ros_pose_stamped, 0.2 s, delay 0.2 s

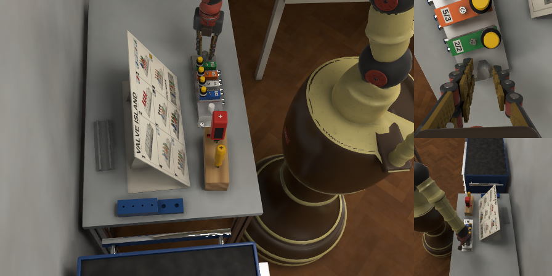R 439 -330 88, 0 0 -100, 97 -25 0, 27. Base. Camera 616 617 1280, -11 -45 -89, -99 10 7
pose: {position: {x: 0.4391, y: -0.3303, z: 0.0882}, orientation: {x: 0.790, y: 0.613, z: 0.001, w: 0.001}}
gripper: {position: 0.0269}
base: {forward: 0.0000, left: 0.0000, turn_left: 0.000}

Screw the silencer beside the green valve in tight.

pose: {position: {x: 0.4391, y: -0.3306, z: 0.0881}, orientation: {x: 0.774, y: 0.633, z: 0.001, w: 0.000}}
gripper: {position: 0.0159}
